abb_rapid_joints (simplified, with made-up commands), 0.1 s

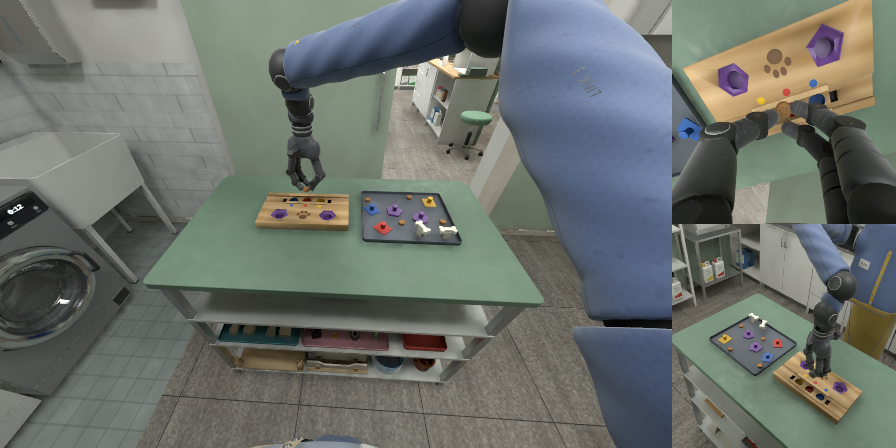R joints 116 1 -117 77 -69 31 98, 836 144 115, 0 1 -100, 37 93 0, 8, tips 0 -18 176, 15 17 179, -15 8 177. Torso joints 594. Base. Camera 141 3 556, 74 4 -67, 6 -100 0
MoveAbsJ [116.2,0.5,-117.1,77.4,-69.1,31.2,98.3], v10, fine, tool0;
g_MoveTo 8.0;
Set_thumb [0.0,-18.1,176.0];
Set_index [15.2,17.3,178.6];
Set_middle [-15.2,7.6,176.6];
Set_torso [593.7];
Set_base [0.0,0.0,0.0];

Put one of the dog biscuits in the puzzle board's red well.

MoveAbsJ [116.1,1.5,-116.8,81.2,-66.8,23.7,101.7], v200, fine, tool0;
g_MoveTo 0.0;
Set_thumb [0.0,-14.3,174.6];
Set_index [15.2,11.8,176.4];
Set_middle [-15.2,7.2,176.4];
Set_base [0.1,0.0,0.0];
